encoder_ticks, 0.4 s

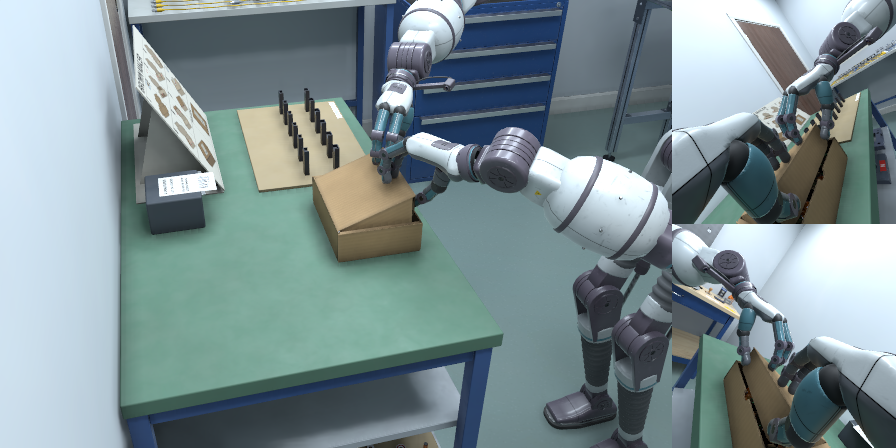R joints 68 56 -78 108 74 -13 -8, 677 -84 997, 32 40 -86, 50 70 51, 48, tips 23 23 153, 33 93 154, 9 91 155. L joints 36 33 -31 107 63 -45 -22, 682 35 996, 31 -40 -86, -50 70 -51, 48, tips 22 -24 153, 34 -93 154, 9 -92 154. Torso joints 553. Base. Camera 1107 1102 1656, -22 -81 -55, -96 26 0
2819,2682,1161,3274,2886,1895,1963,48,23,23,153,33,93,154,9,91,155,2452,2423,1695,3271,2770,1539,1795,48,22,-24,153,34,-93,154,9,-92,154,553,0,0,2048

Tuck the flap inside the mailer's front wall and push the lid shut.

2812,2678,1171,3286,2804,1852,2052,45,21,25,153,33,91,154,9,91,155,2456,2422,1689,3275,2743,1513,1827,43,19,-28,152,34,-91,155,9,-92,154,552,0,0,2048
